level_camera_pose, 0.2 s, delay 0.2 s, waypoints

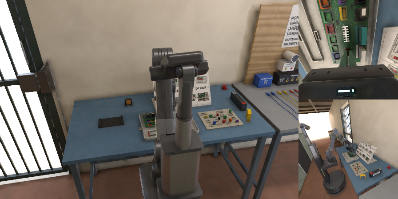R 105 911 1256, 0 100 0, -17 0 99, 4. Base. Camera 1771, -2 53 85, 100 3 0
R526728564500600500483500599004 B500500500

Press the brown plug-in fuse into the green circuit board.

R526727564500600500483500599016
